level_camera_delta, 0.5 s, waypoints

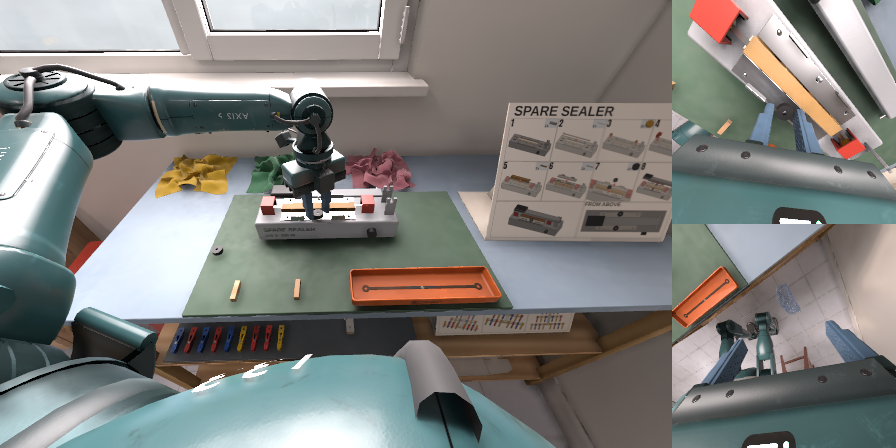R 419 134 106, -1 100 0, 95 1 -31, 110. L -39 344 388, 0 100 1, 84 -1 55, 29. Base. Head 18 45. Camera 439, 0 71 71, 100 0 0

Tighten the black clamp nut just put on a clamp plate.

R500500500 L500500501500499500471 B500500500 E500500
